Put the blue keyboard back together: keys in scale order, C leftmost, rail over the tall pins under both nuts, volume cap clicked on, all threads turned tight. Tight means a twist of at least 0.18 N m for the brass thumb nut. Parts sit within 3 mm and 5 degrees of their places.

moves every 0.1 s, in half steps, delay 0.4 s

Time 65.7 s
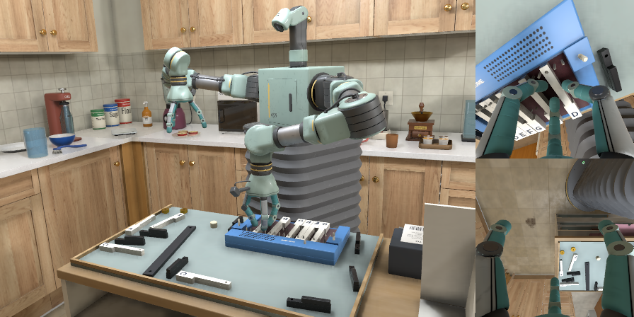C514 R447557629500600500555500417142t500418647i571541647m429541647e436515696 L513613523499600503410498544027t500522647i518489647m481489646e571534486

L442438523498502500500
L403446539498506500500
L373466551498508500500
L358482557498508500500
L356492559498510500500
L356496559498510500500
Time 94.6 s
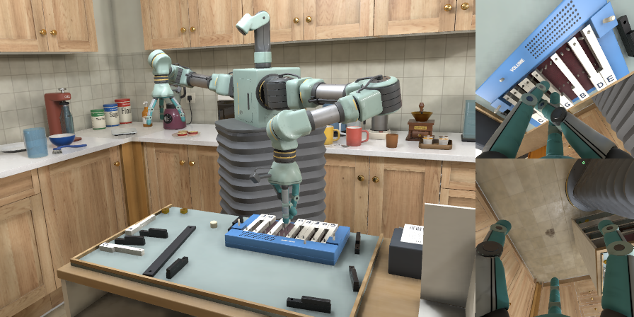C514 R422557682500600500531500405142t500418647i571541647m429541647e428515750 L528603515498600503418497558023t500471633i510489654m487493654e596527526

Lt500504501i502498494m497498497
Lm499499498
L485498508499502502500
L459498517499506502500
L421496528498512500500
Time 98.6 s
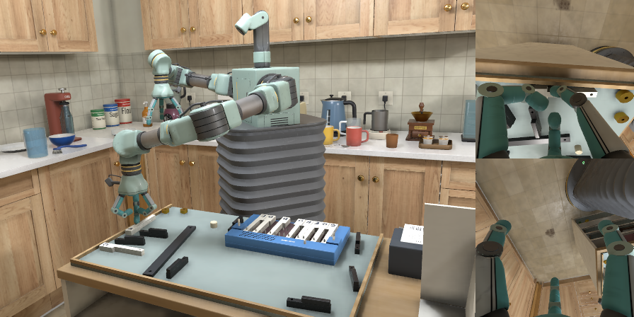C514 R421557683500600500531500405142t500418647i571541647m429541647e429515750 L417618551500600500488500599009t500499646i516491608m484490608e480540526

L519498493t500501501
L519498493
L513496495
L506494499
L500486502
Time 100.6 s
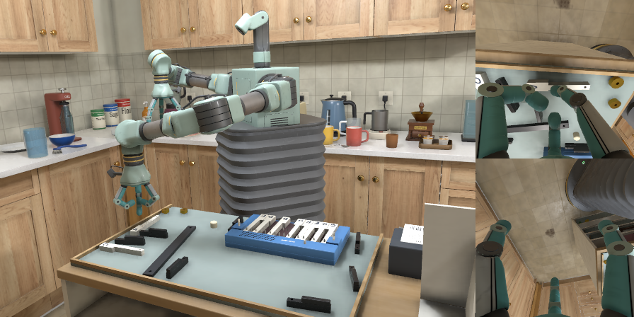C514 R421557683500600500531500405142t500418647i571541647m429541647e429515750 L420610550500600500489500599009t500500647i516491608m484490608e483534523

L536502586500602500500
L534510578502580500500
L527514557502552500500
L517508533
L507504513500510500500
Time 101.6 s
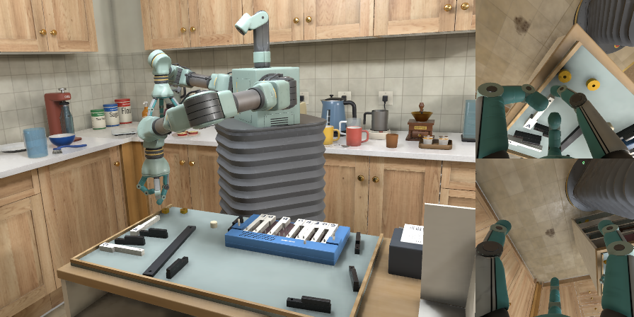C514 R421557683500600500531500405142t500418647i571541647m429541647e429515750 L430611576500600500575500566009t500500647i516491608m484490608e477531528

hold
L504498499
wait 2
L503508497
L503520497
L501532498
L502536500
L502530500
L502520500
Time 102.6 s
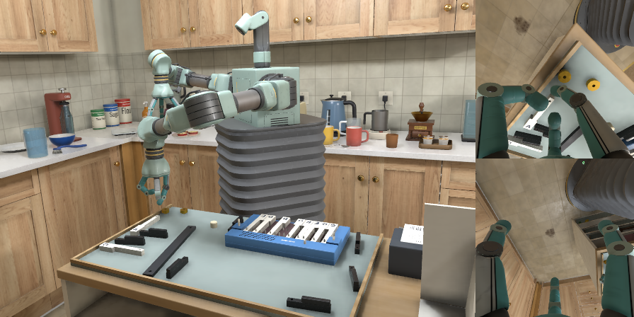C514 R421557683500600500531500405142t500418647i571541647m429541647e429515750 L430612576500600500575500566009t500500647i516491608m484490608e477532528

L504512501
L505506503
L510504506
L515502509
L517500512t500501500
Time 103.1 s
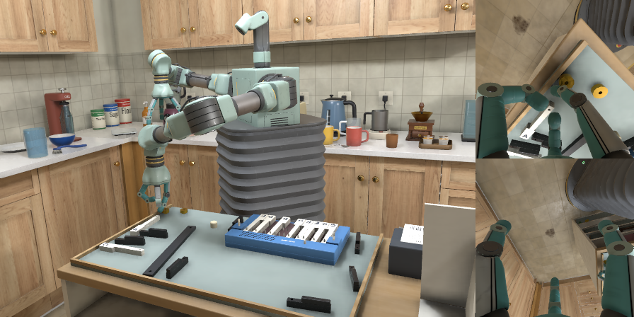C514 R421557683500600500531500405142t500418647i571541647m429541647e429515750 L430618576500600500575500566009t500500647i516491608m484490608e477536529

L518500514t500503501
L518500514
L518500514t500504502
L517500512t500504502
L520500514
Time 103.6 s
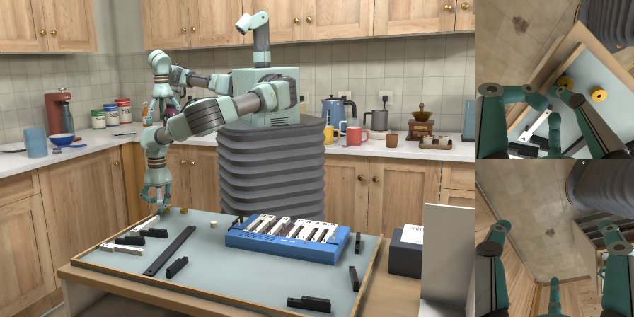C514 R421557683500600500531500405142t500418647i571541647m429541647e429515750 L431619577500600500575500566010t500497646i516491608m484490608e477536529

L517500512t500504502
L517500512
L518500514
L517500512t500505502
hold
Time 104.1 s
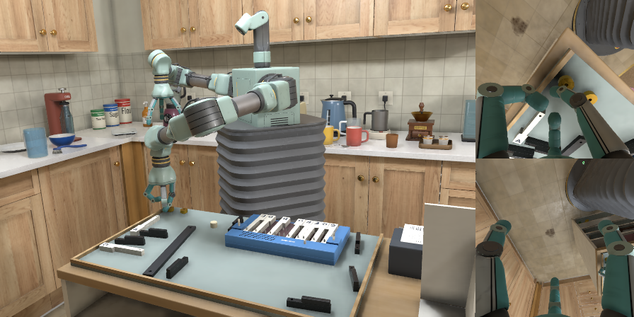C514 R421557683500600500531500405142t500418647i571541647m429541647e429515750 L434619580500600500575500566009t500499646i516491608m484490608e477537529

L507498502t500505503
L502490500
L501478498
L501454498
L502434500t500498499
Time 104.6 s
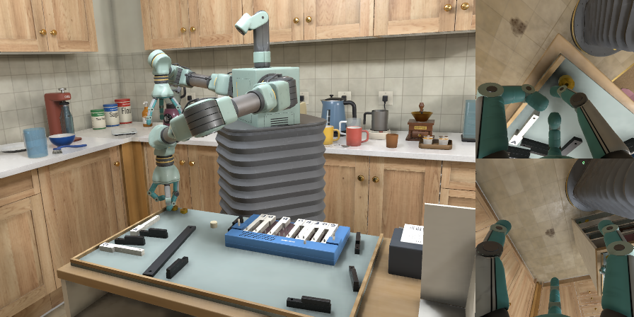C514 R421557683500600500531500405142t500418647i571541647m429541647e429515750 L437619582500600500575500566009t500500646i516491608m484490608e477537529

L502442500t500497498
L502464500t500497498
Lt500498499
hold
hold
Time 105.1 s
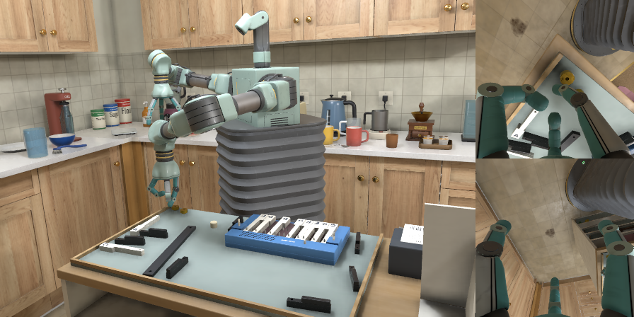C514 R421557683500600500531500405142t500418647i571541647m429541647e429515750 L437614582500600500575500566011t500503649i516491608m484490608e477533528

hold
L526498487500496500500
L553498472500494500500
L589498453500488500500
L612498439500482500500
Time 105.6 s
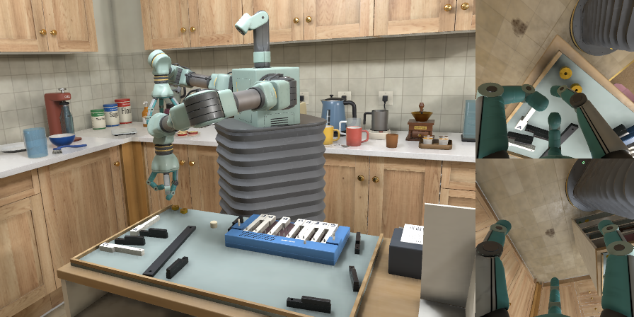C514 R421557683500600500531500405142t500418647i571541647m429541647e429515750 L437609582500600500575500566009t500500647i516491608m484490608e477531528

L629498430500476500500
L634498427500472500500
L636498426500470500500
L634498427500470500500
L632498425500470498500
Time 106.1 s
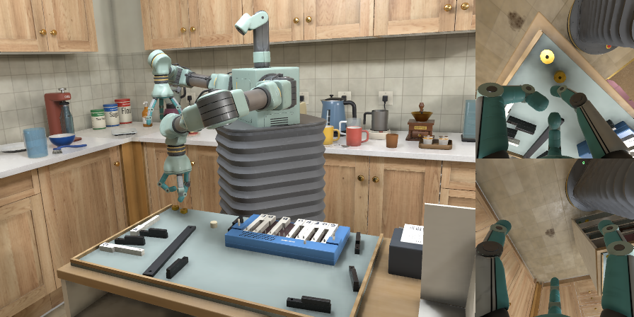C514 R421557683500600500531500405142t500418647i571541647m429541647e429515750 L450609574500600500570500571009t500500647i516491608m484490608e487530521

L629498424500470498500
L630500426500472498500
L626504429500476500500
L607512442500484500500
L580520459500490498500
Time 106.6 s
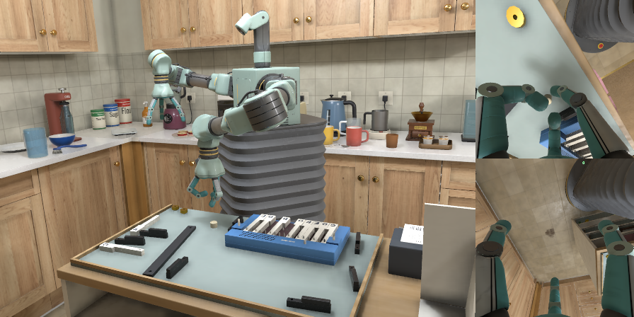C514 R422557683500600500531500405142t500418647i571541647m429541647e429515750 L478609559500600500554500584009t500500647i516491608m484490608e517531508

L548516478
L521510493500498498500
L506502499
hold
hold
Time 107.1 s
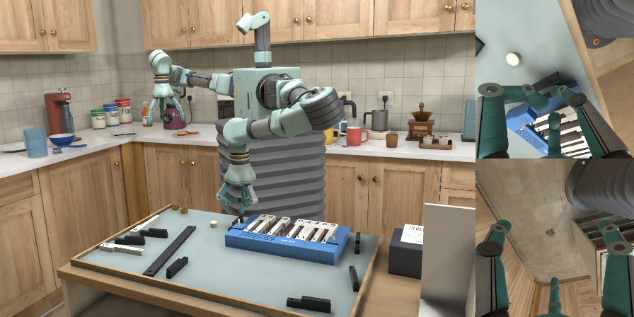C514 R422557682500600500531500405142t500418647i571541647m429541647e429515750 L500612547500600500542500591009t500500647i516491608m484490608e552531507

hold
hold
hold
hold
hold
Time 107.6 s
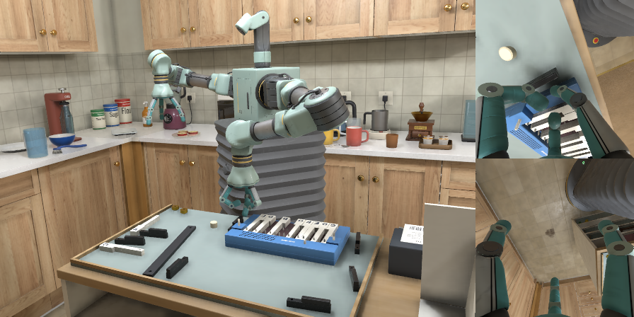C514 R421557682500600500531500405142t500418647i571541647m429541647e428515750 L501613546501600500542500591009t500500647i516491608m484490608e555532507

hold
hold
L500490502
L498482500502500500500
hold
L498488500
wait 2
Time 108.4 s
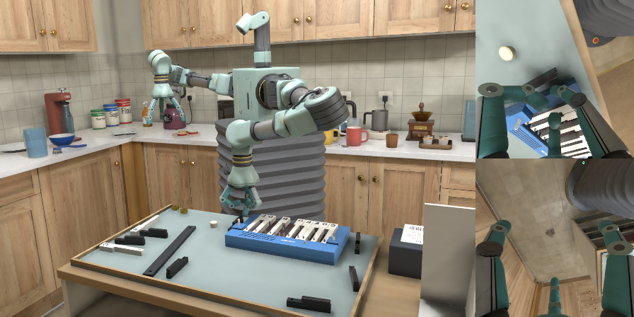C514 R422557682500600500531500405142t500418647i571541647m429541647e428515750 L501612546501600500542500591009t500500647i516491608m484490608e555532507

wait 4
L501498504
hold
hold
L502498501
hold
hold
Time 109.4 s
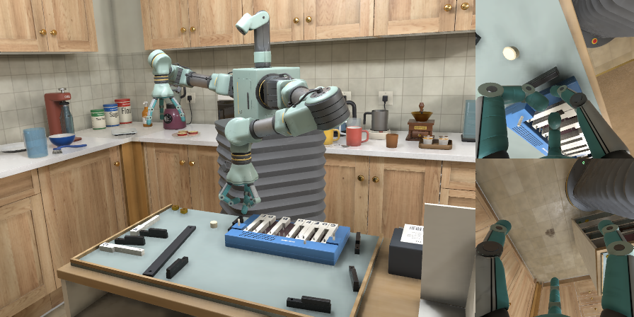C514 R422557682500600500531500405142t500418647i571541647m429541647e428515750 L501611546501600501542499591009t500500647i516491608m484490608e556531507

L486474503500498500500
L464452505500490500500
L418444510500468500500
L386456514498448500500
L401476515500454500500
L441488511500472500500
hold
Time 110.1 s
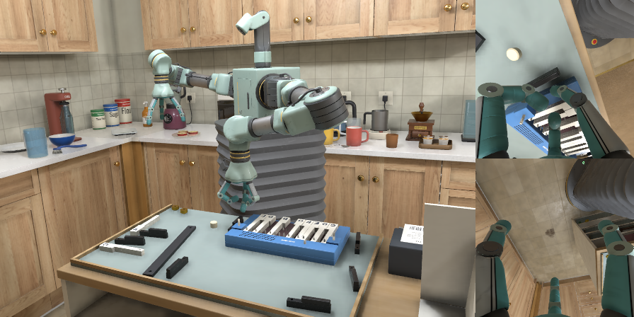C514 R422557682500600500531500405142t500418647i571541647m429541647e428515750 L499608546501600501540499591009t500500647i516491608m484490608e554531507

hold
hold
hold
L500498500
hold
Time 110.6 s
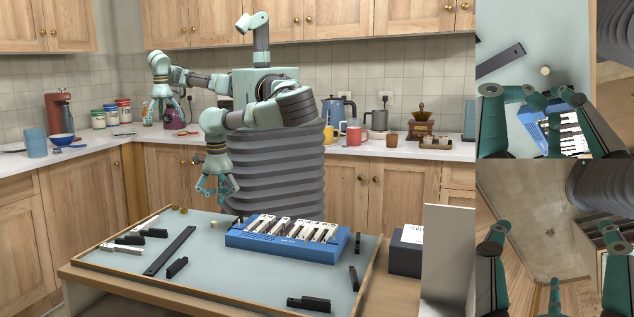C514 R421557682500600500531500405142t500418647i571541647m429541647e428515750 L482603548501600501517499599009t500500647i516491608m484490608e537529505

L498498499
hold
hold
hold
hold
